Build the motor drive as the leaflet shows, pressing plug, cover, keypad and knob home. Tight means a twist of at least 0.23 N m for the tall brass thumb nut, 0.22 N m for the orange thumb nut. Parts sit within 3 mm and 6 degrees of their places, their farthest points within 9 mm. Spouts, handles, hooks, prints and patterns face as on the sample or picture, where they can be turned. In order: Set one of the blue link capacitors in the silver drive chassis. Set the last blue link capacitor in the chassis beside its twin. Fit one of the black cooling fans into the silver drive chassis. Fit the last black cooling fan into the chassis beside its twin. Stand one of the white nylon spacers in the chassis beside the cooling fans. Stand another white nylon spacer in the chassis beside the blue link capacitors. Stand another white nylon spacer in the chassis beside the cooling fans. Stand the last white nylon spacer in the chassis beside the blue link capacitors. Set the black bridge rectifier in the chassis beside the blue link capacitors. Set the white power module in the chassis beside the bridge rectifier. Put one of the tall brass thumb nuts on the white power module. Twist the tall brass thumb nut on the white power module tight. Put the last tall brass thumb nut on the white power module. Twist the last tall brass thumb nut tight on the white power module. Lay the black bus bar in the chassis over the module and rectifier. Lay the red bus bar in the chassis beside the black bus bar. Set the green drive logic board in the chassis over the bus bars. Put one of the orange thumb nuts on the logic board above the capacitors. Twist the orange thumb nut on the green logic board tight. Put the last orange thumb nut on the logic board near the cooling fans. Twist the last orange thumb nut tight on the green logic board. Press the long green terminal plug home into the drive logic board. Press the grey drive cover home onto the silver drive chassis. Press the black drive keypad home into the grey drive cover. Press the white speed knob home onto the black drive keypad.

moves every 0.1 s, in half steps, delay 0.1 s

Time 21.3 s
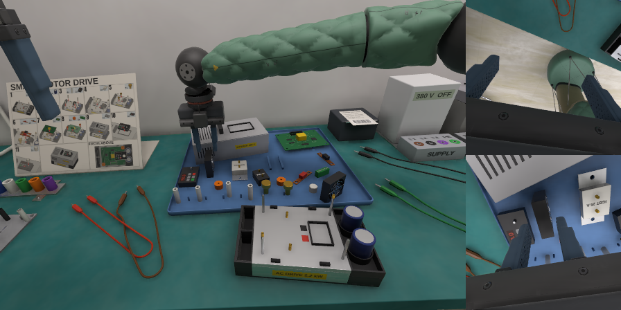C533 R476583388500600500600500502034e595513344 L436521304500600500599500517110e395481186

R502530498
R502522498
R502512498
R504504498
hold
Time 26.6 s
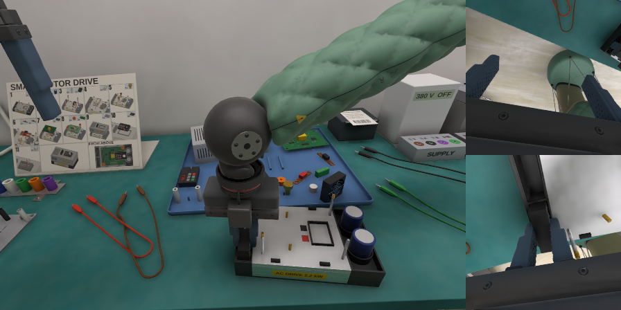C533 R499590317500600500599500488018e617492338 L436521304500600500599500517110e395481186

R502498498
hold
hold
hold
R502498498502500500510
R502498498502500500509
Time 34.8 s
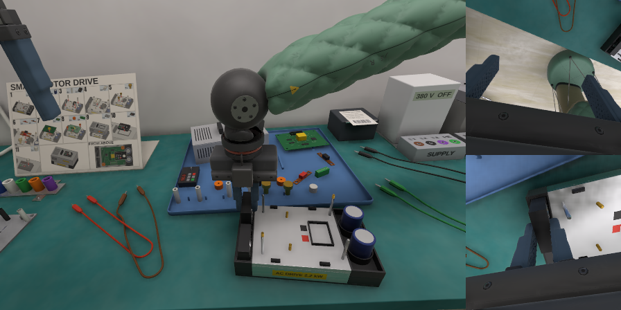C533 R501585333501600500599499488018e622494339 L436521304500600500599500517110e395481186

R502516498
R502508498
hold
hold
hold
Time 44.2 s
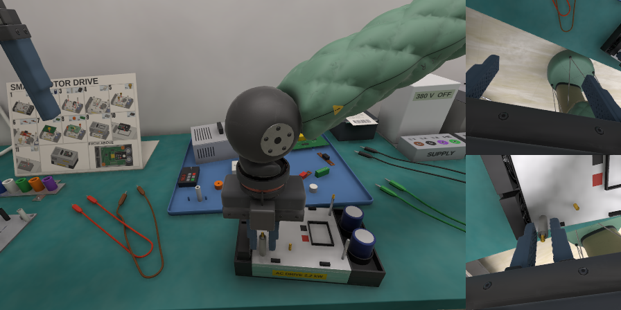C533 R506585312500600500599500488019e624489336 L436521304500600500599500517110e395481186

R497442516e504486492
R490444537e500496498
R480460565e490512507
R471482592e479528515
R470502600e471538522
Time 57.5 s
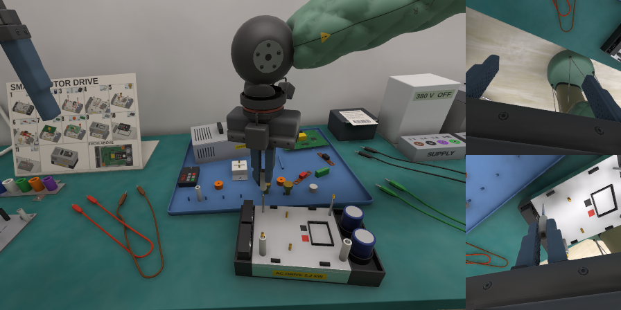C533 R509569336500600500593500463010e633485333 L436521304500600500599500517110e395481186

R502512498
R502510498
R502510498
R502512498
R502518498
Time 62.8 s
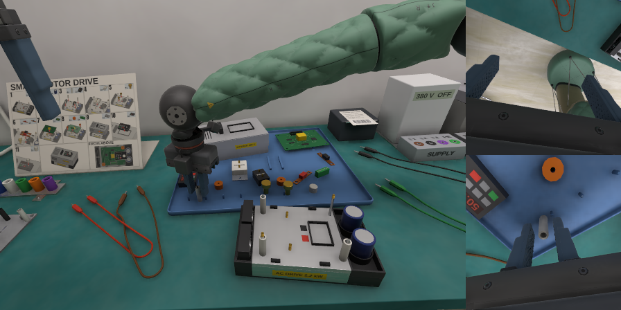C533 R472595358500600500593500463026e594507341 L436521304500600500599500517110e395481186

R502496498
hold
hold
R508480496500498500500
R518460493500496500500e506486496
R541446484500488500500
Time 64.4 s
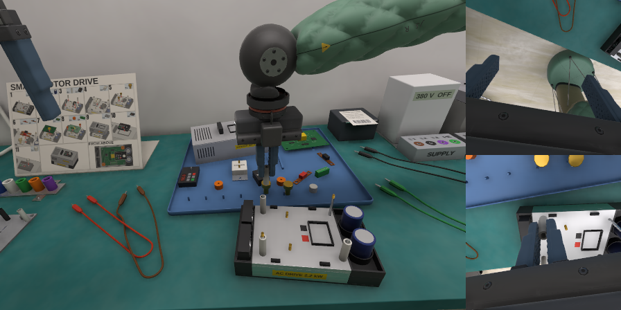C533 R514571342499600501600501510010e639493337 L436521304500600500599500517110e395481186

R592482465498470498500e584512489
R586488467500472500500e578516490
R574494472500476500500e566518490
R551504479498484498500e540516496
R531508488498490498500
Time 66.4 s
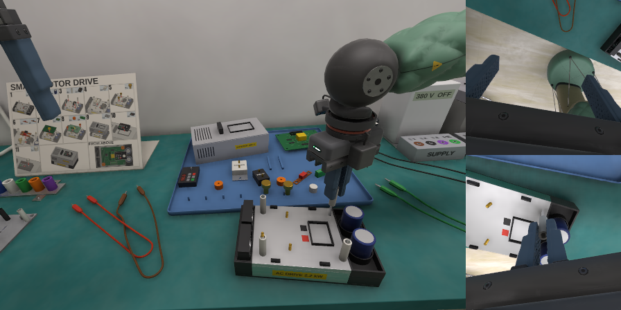C533 R542579332501600500592499539010e666500335 L436521304500600500599500517110e394481186

R502528498
R502518500
R504508498
hold
R502500498
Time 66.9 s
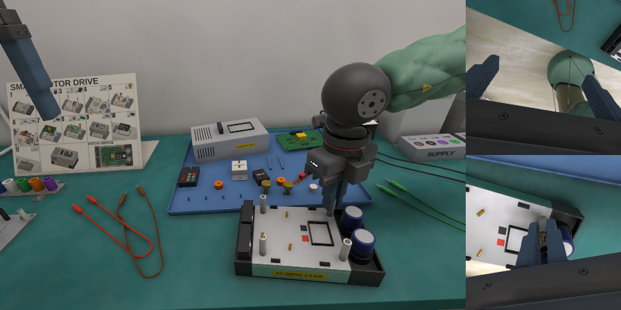C533 R542585332500600500592500539010e665503337 L436521304500600500599500517110e394481186

hold
hold
R502500498500500500510
R502500498500500500509
hold
hold
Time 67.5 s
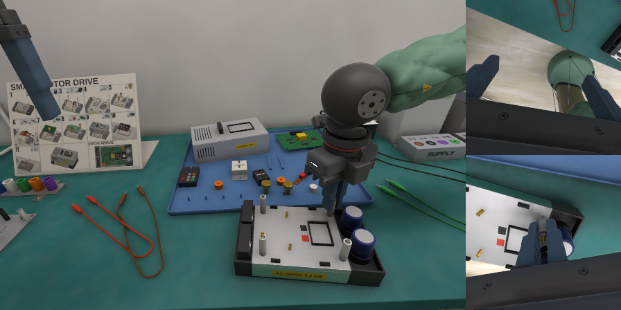C533 R542585332501600500592499539019e665504337 L436521304500600500599500517110e394481186

hold
hold
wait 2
R502480500
R502460500e500486494
R496448506e496480492
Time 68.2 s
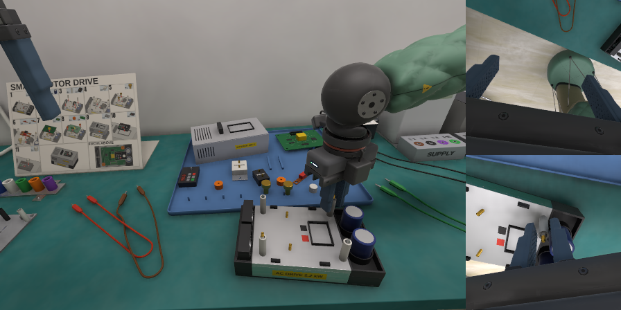C533 R542584333501600500592499539019e665503337 L436521304500600500599500517110e394481186

R487444519500502502500e488482495
R472458542500504500500
R458478563500504500500
R448498575500504500500e439516526
R446510577500506500526e437518526
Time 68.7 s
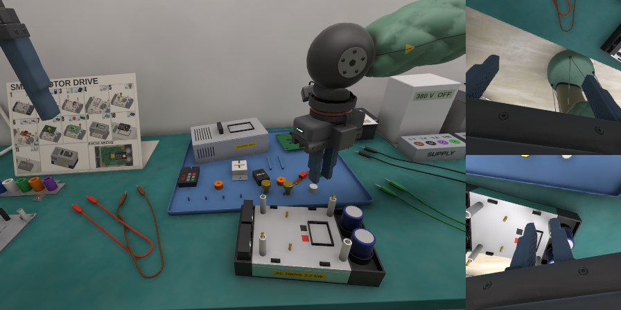C533 R535573341501600500593500537019e660499336 L436521304500600500599500517110e394481186

R446516577502506502500e433520526
R448520575502506502500
R450528573
R452534573502504500500
R460536562502506502500e439534522
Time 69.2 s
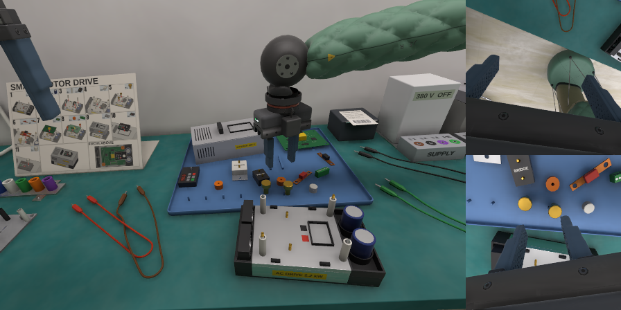C533 R519579365500600499595500533045e640507344 L436521304500600500599500517110e394481186

R467534548
R480528529502502502500
R491520513
R498510504
hold
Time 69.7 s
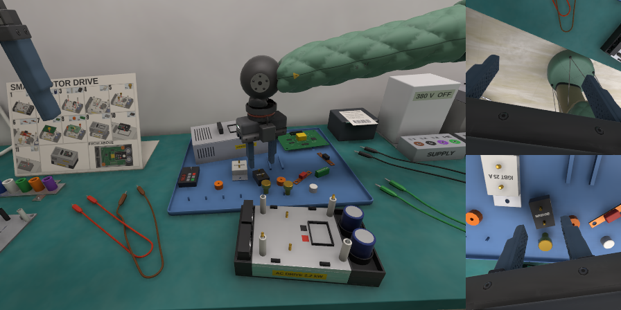C533 R512588375500600500595500530045e634511346 L436521304500600500599500517110e395481185

hold
hold
R502514500500502500500
R502532500
R502538500
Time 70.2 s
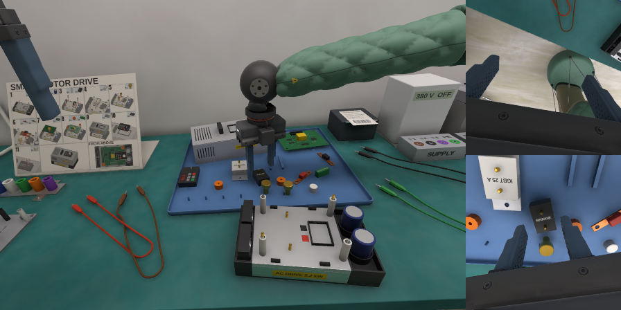C533 R512592375500600500596500529045e634513347 L436521304500600500599500517110e394481186

R502534498
R502524498e486516507
R502514498
R502504498
R502502498
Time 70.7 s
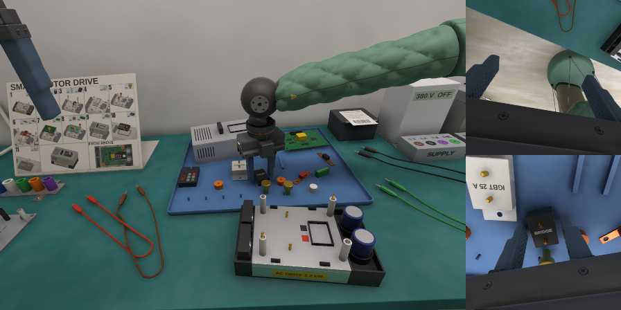C533 R512598375500600500596500529045e633516348 L436521304500600500599500517110e394481185

R502498498
R502498498500500500460
R502498498500500500460
R502496498500500500460
R502496498500500500469
hold
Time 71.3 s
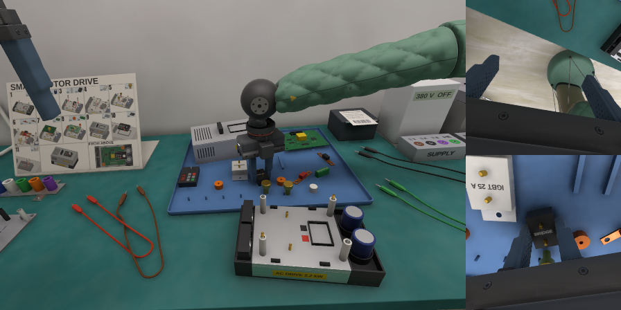C533 R512599375500600500596500529030e633516348 L436521304500600500599500517110e394481186

hold
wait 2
R504476498
R506454494
R511430477500504500500
R520418457500510500500e515458483
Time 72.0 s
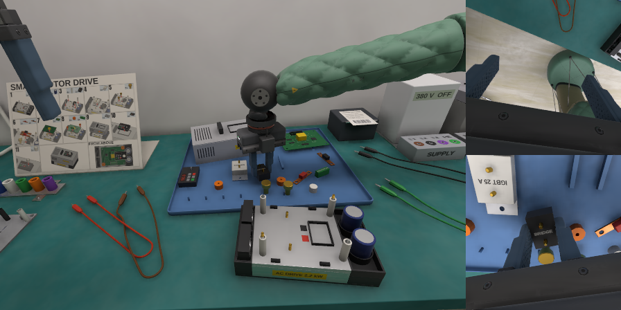C533 R512590373500600500596500528030e635512346 L436521304500600500599500517110e394481185

R528424436500514500500e525452479
R533438418500518500500e531456478
R537452408500520500500e533462478
R541466406498520500500e533470480
R541478404498522500500e531472480
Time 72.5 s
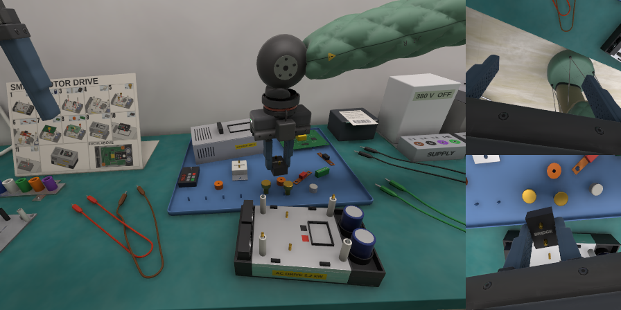C533 R521575351500600501599500512030e646498339 L436521304500600500599500517110e394481186

R542486399498522500500e529472480
R542500397498522500500e525478483
R540512402498522500500e521484485
R533530416500518500500e510494493
R525540438500512500500e500504502
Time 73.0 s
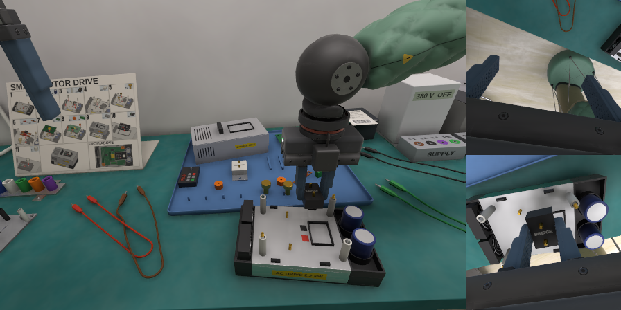C533 R532577326500600501600500492030e654491333 L436521304500600500599500517110e394481186

R516542463498508500500
R507532488
R504516498
hold
hold
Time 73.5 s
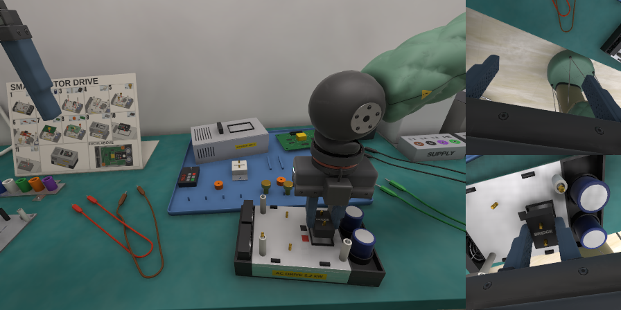C533 R534585321500600500599500488030e654493335 L436521304500600500599500517110e394481186

hold
R502504498
R502510498
R502512498
R502508500
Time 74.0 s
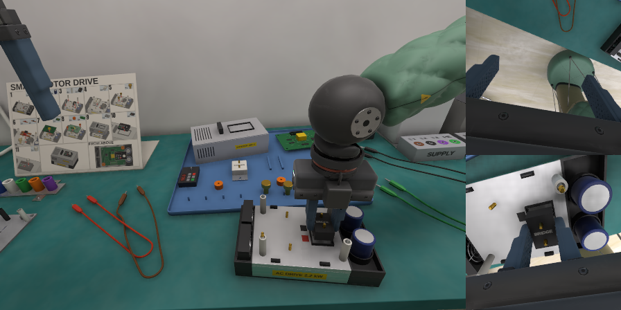C533 R534587321500600500599500488030e654494335 L436521304500600500599500517110e394481186

R502508498
R502508498
hold
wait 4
R502498498500500500510
R502498498500500500508
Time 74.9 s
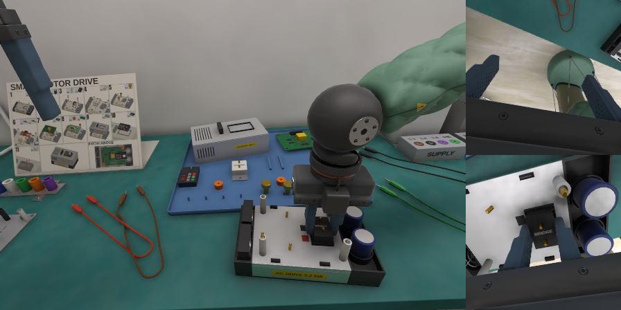C533 R534589321500600500599500488030e653495336 L436521304500600500599500517110e394481186

hold
hold
hold
hold
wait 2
R502476498e498490496
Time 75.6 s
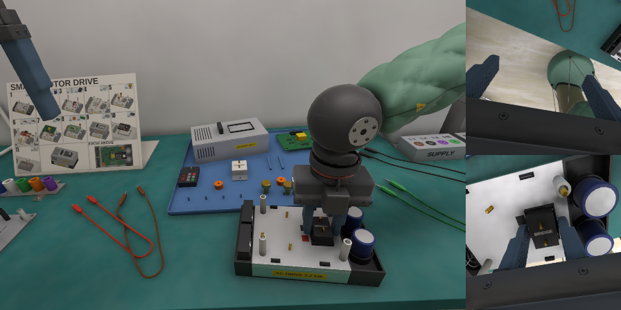C533 R534589321500600500599500488038e653495336 L436521304500600500599500517110e394481186

R500452502
R491432521
R478424543500498500500
R464438568500496500500e472496504
R455460585500494500519e457506513
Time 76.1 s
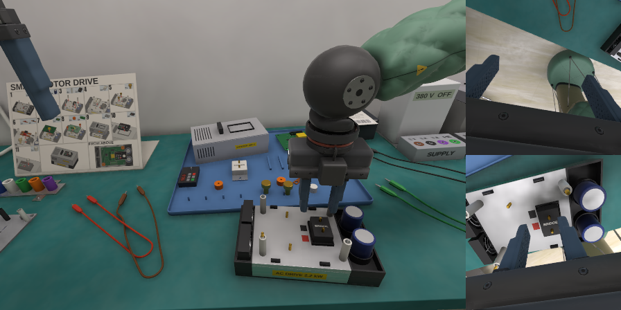C533 R530574328500600500599500489038e652490334 L436521304500600500599500517110e394481186

R451480593502494500500e449520523
R449490595502494500500e443526527
R449500595500494500500e437530528
R449508595500494502500e435536526
R451514593502494502500
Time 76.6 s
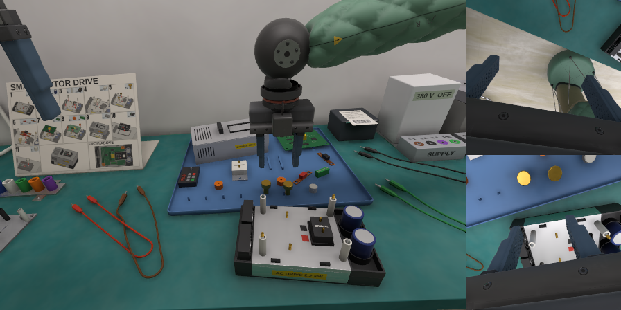C533 R515571354500600499600500495057e638496339 L436521304500600500599500517110e394481186

R451520593
R451528593502496500500
R455536587502494500500e425550524
R460544576502494502500e429546520
R468546562502496502500
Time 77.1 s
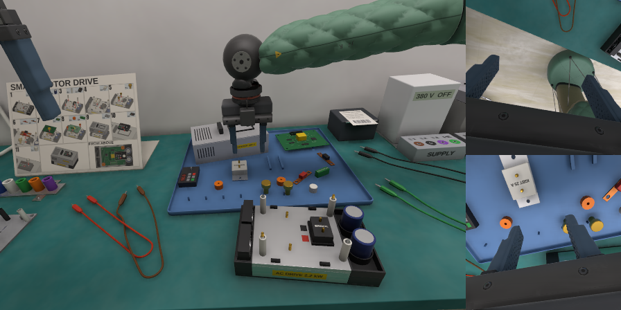C533 R503578377500600499600500499057e624505344 L436521304500600500599500517110e395481186

R480542539
R491530517
R500518504
hold
R502496498
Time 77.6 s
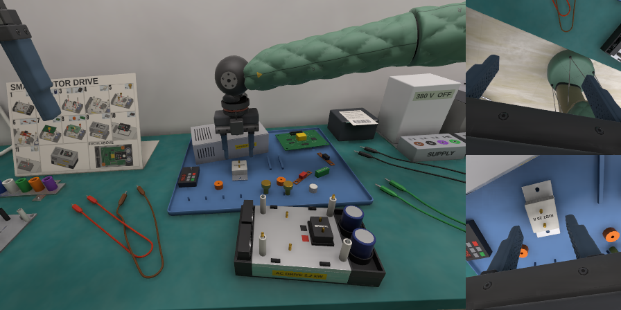C533 R497588387500600499600500501057e617513347 L436521304500600500599500517110e395481185

hold
hold
hold
R502514498
R502532498
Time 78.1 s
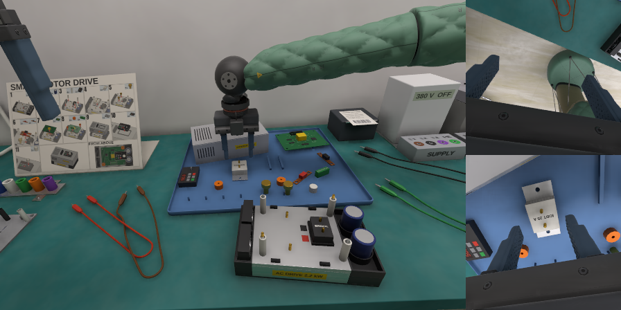C533 R497588387500600500600500501057e617513347 L436521304500600500599500517110e395481185

R502538498
R502536498
R502524498
R502512498
R502506498
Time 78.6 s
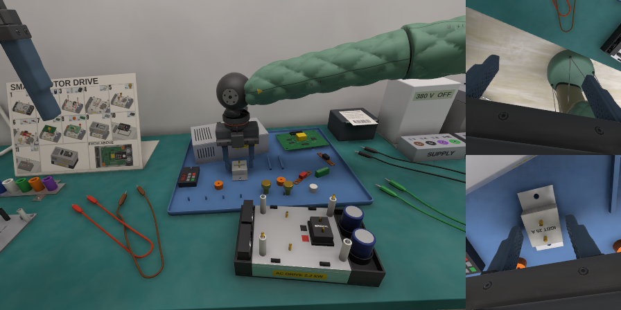C533 R497597387500600500600500501057e616517348 L436521304500600500599500517110e395481185

hold
hold
R502498498500500500460
R502498498500500500460
R502496498500500500460
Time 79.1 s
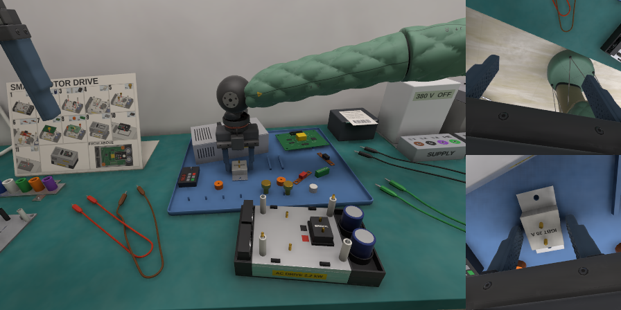C533 R497599387500600500600500501056e616518349 L436521304500600500599500517110e395481185

R502496498500500500460
R502496498502500500490
R502496498502500500490
R502496498500500500490
hold
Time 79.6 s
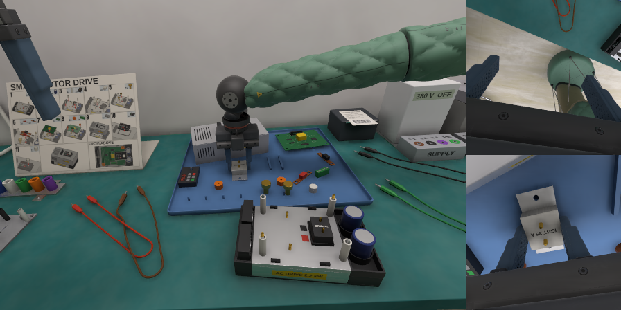C533 R497599387500600500600500501042e616518348 L436521304500600500599500517110e395481185

hold
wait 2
R504474496500504500500
R505452490500514500500e494478492
R510432471500538500500e501454484
R517424455500562500500
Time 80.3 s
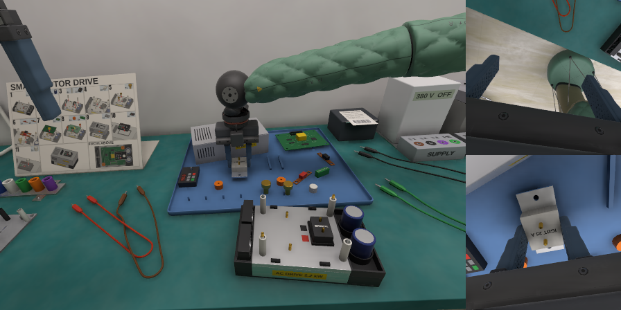C533 R497594386500600500600500496042e617515347 L436521304500600500599500517110e395481185

R521428447500574500500
R521446447500576500500e511446477
R521456445500580500500e506444474
R521462445500582500500e506446472
R519466445498580500500e504450472
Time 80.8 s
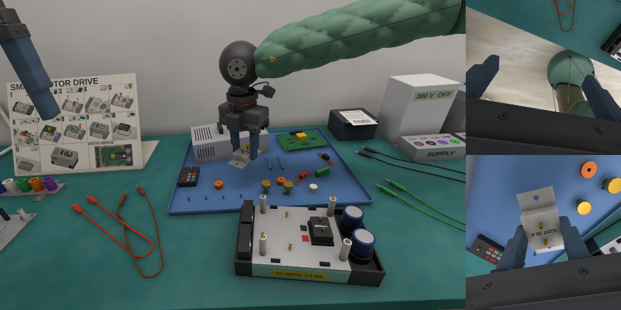C533 R503577371500600501570500428042e623493338 L436521304500600500599500517110e395481186

R521470445498580500500e502450472
R521472443500580500500e500446468
R521476445500580500500e498446464
R521480445500580500500e496448462
R521482445500580500500e494448460
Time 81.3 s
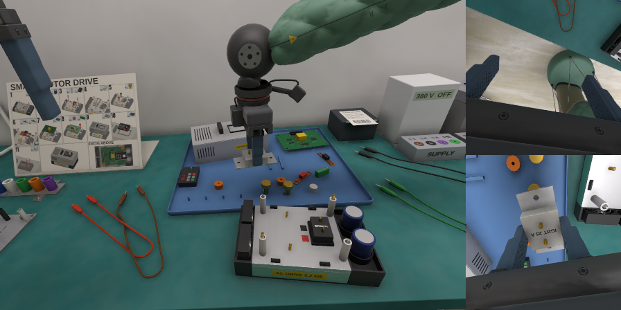C533 R508571356500600500500500400042e626476327 L436521304500600500599500517110e395481186

R521484445500580500500e489446457
R521486443500580500500e485444453
R521490443500578500500e481446449
R521494443500580500500e477446445
R521498443498582500500e473448443
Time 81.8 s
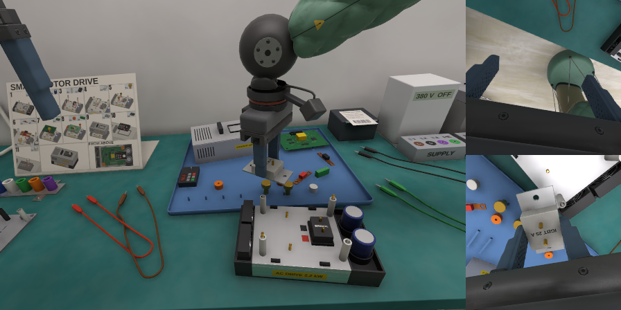C533 R513569343500600500437500422042e626462315 L436521304500600500599500517110e395481186

R521502445498580500500e469450442
R521512445500578500500
R521522447500578500500e465468456
R517534455500568500500e471490484
R514546465500552500500e464500496
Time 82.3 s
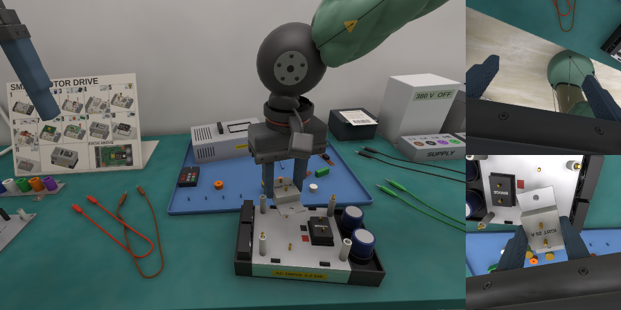C533 R518572328500600500401500487042e620447297 L436521304500600500599500517110e395481186

R509546479500528500500
R503536490500510500500
R502516498
hold
hold
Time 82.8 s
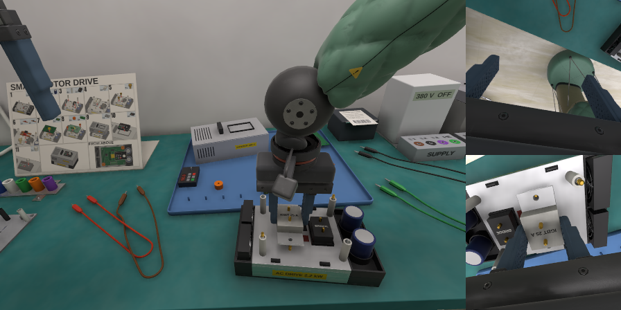C533 R519583323500600500401500512042e614447296 L436521304500600500599500517110e395481186

R504502498
R504510500
R502512500
R502508500
R502508498
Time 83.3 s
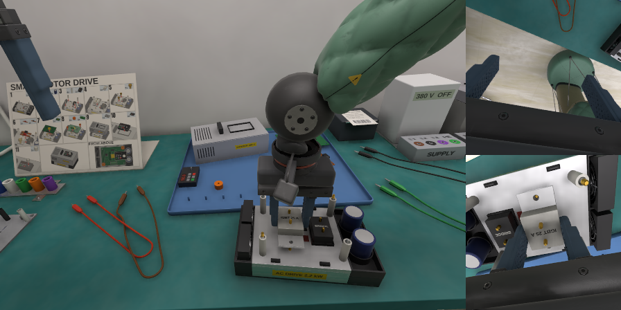C533 R520585323500600500401500512042e613448297 L436521304500600500599500517110e395481186

R502508498
R504508498
R504506498
R502504498
R502502500
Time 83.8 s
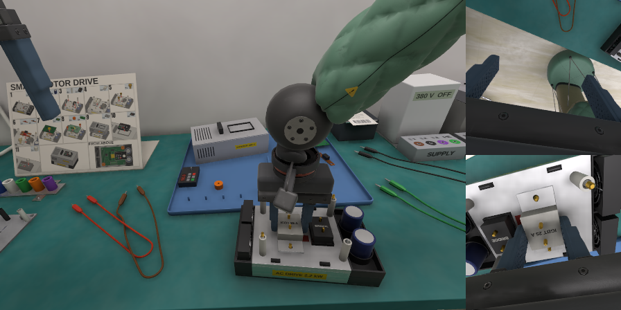C533 R520588323500600500401500512042e611448298 L436521304500600500599500517110e395481186

R502500500
hold
R502498498500500500500
hold
R502500498500500500510
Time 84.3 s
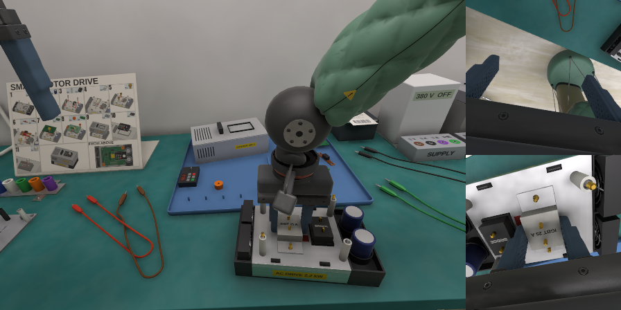C533 R520589323500600501401500512042e610448298 L436521304500600500599500517110e395481186

R502500498500500500508
hold
hold
hold
hold
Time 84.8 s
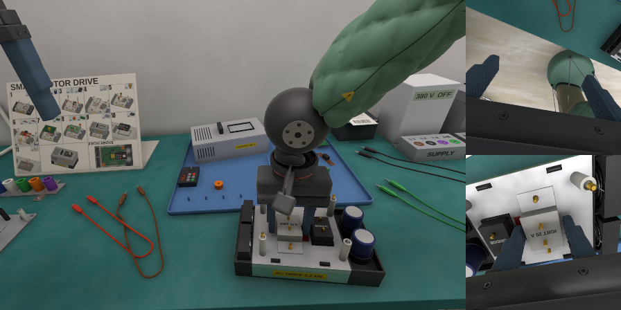C533 R520589323501600500401501512050e610448298 L436521304500600500599500517110e395481186

R502472498
R502448502500498500500
R501434520500484500500
R497434544500466502500
R490450577500444502500
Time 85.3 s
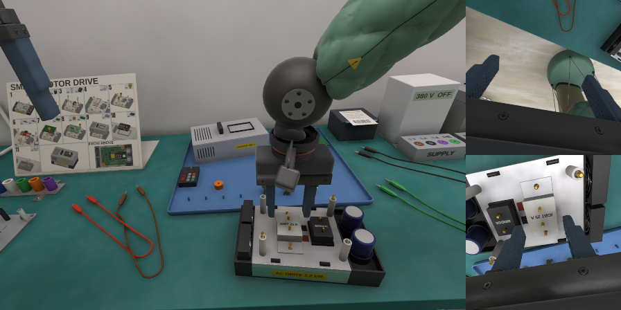C533 R519578326501600501400500503050e616447297 L436521304500600500599500517110e395481186

R488476599500426500488
R486502613500418500500e514592601
R486522607500422500500e501592592
R487538589500430500500e493590583
R492550571502444500500
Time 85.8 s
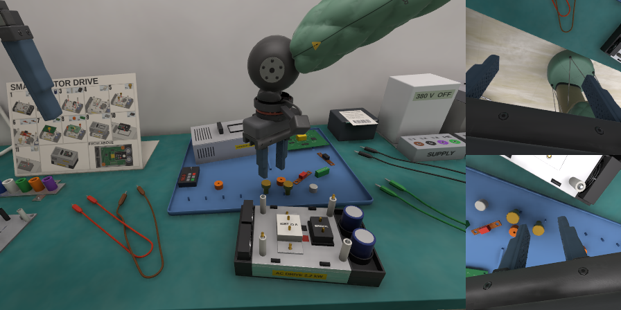C533 R515577354500600499421500439038e625466319 L436521305500600500599500517110e395481186

R494548542502466502500
R499536518502484502500
R502518502
hold
R500496498500500500500
